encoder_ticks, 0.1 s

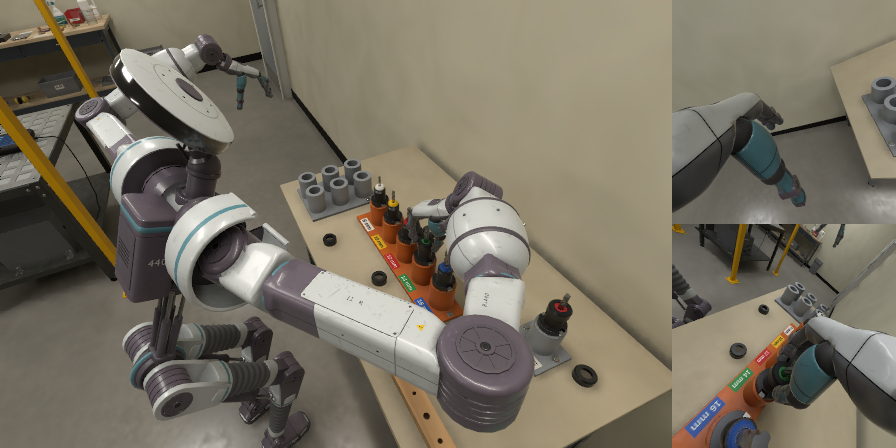R joints 144 79 -117 117 122 -62 -57, 566 -324 163, -1 -1 -100, 10 100 -1, 40, tips 19 25 153, 34 85 155, 8 85 155. L joints 97 96 -48 110 89 -70 16, 603 587 330, 0 0 -100, -100 0 0, 119, tips 22 14 152, 30 -130 154, 6 -130 154. Torso joints 386. Camera -47 -740 916, 44 59 -68, 74 -66 -10
3683,2942,721,3374,3438,1348,1404,40,19,25,153,34,85,155,8,85,155,3148,3140,1500,3297,3056,1250,2233,119,22,14,152,30,-130,154,6,-130,154,386

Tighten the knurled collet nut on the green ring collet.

3691,3002,726,3448,3282,1441,1698,25,24,57,145,32,68,151,8,69,149,3149,3140,1501,3298,3055,1249,2234,119,22,14,152,30,-130,154,6,-130,154,386
